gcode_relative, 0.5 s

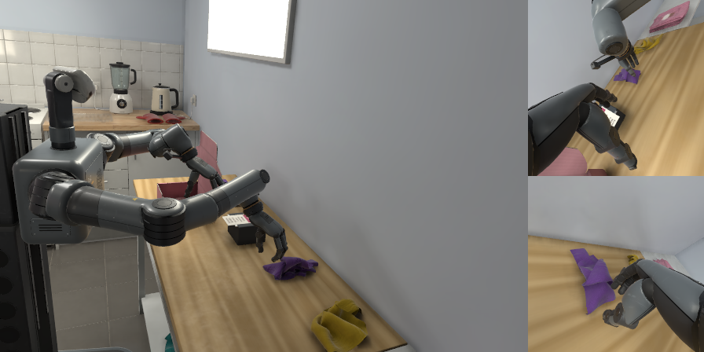R 659 -124 880, 1 0 -100, 81 -59 0, 42, tips 17 17 123, 26 75 125, 6 75 125, -15 75 121. L 458 62 987, 1 -1 -100, -95 32 -1, 96, tips 17 13 122, 29 -106 123, 6 -107 125, -18 -107 121. Base. Camera 395 -1136 1478, 20 93 -32, 98 -19 9

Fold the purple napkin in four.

T1 G91 G1 X2.0 Y10.0 Z-10.0 A0.0 B0.2 C-1.8 S24.3
T1 M100 (thumb) 0.3 6.7 -1.0
T1 M100 (index) -1.0 -4.7 -1.0
T1 M100 (middle) 0.0 -2.8 -1.0
